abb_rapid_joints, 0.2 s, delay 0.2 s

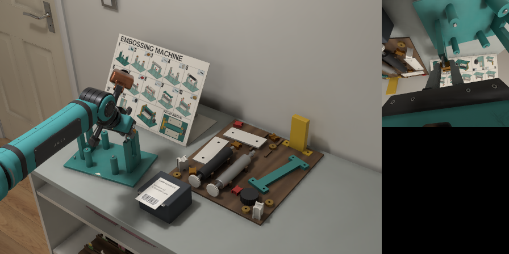R joints 11 -23 118 2 50 -4, 540 -85 157, 56 -8 -82, 14 99 0, 22. Base. Camera -660 -690 1117, 77 26 -58, 29 -96 -3
MoveAbsJ [10.8,-23.1,118.1,2.1,50.2,-3.6], vmax, fine, tool0;
g_MoveTo 21.8;
Set_base [0.0,0.0,0.0];

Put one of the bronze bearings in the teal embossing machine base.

MoveAbsJ [11.1,-23.4,119.0,2.4,49.6,-4.0], vmax, fine, tool0;
g_MoveTo 0.2;
Set_base [0.1,0.0,0.0];
